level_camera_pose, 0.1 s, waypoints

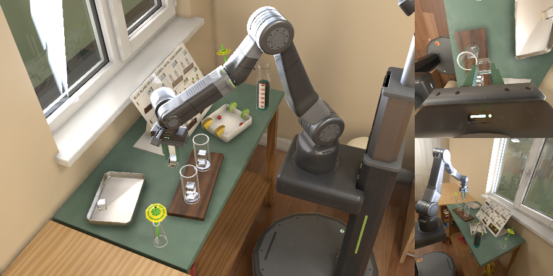R -175 1012 1032, -1 100 0, -96 -1 28, 30. Base. Camera 1220, -4 67 74, 100 6 0
R456753508499600500404499528030 B500500500

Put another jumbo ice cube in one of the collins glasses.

R468754505500600500403500524028 B500499500
